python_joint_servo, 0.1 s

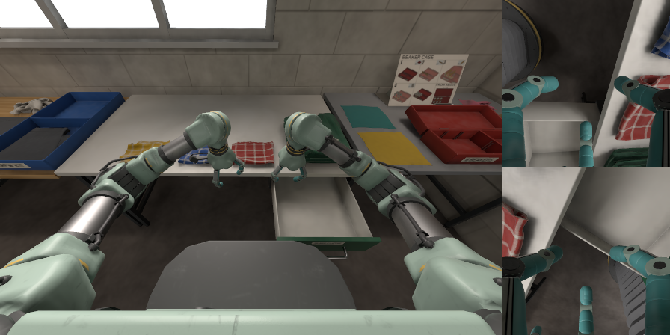R joints 59 28 -56 105 112 -138 -65, 512 -133 923, 14 2 -99, -99 0 -14, 66, tips 0 -41 147, 36 21 146, -36 21 146. L joints 62 23 -61 103 112 -136 -25, 512 97 923, 13 -2 -99, 78 62 9, 78, tips 0 47 146, 40 -23 146, -40 -24 146. Torso joints 394. Base. Head 0 49. Camera 105 0 1426, 66 0 -75, 0 -100 0
right.servo_j([1.037, 0.481, -0.986, 1.838, 1.954, -2.408, -1.140])
right.gripper.move(0.066)
right.move_thumb(0.000, -0.041, 0.147)
right.move_index(0.036, 0.021, 0.146)
right.move_middle(-0.036, 0.021, 0.146)
left.servo_j([1.089, 0.408, -1.061, 1.792, 1.946, -2.370, -0.431])
left.gripper.move(0.078)
left.move_thumb(0.000, 0.047, 0.146)
left.move_index(0.040, -0.023, 0.146)
left.move_middle(-0.040, -0.024, 0.146)
torso.move(0.394)
base.move(0.000, 0.000, 0.000)
head.move(0.000, 0.849)

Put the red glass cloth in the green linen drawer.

right.servo_j([1.048, 0.383, -0.938, 1.657, 1.922, -2.435, -1.232])
right.gripper.move(0.067)
left.servo_j([1.067, 0.319, -0.967, 1.620, 1.901, -2.417, -0.732])
left.move_index(0.041, -0.024, 0.146)
left.move_middle(-0.041, -0.024, 0.146)
